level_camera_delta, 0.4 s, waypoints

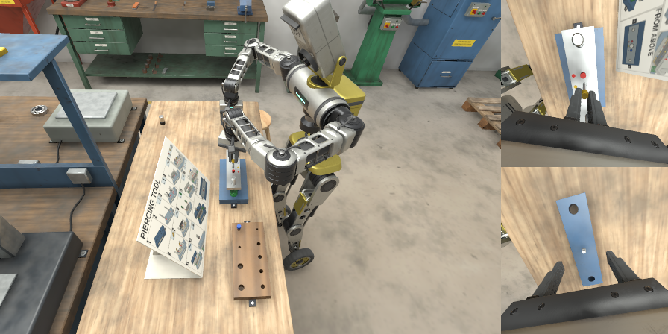R -53 842 1102, 0 100 0, -100 0 -7, 79. L -27 773 770, 0 100 0, -96 -1 28, 12. Base. Camera 921, 4 73 69, 100 -5 0

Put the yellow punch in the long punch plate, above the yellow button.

R500500500 L500506500500500500488
